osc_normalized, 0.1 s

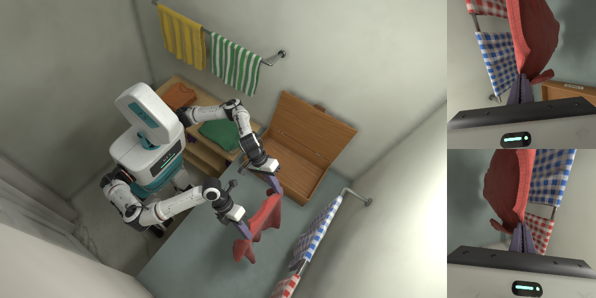R 655 -94 1294, 66 0 -75, 75 0 66, 2. L 654 131 1294, 66 0 -75, -75 1 -66, 2. Base. Camera 682 -361 2303, -27 44 -86, 80 59 5

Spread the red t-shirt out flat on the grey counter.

[0.002, 0.000, 0.003, 0.002, -0.006, 0.001, 1.00, 0.000, 0.000, 0.000, 0.000, 0.000, 0.000, 1.00, 0.000, 0.000, 0.000]
